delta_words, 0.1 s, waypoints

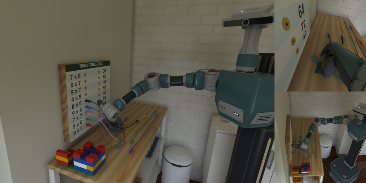R -158 494 935, -39 89 24, 52 0 85, 11, tips 17 28 106, 18 66 108, 6 43 74, -10 40 66, -22 39 60. Base. Camera 511, 1 26 97, 100 -5 0

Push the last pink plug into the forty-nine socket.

R left 12 down 16 away 7 tipaway 0 open 1t500500500i500499500m500500500r500500500l500500500 B500500500
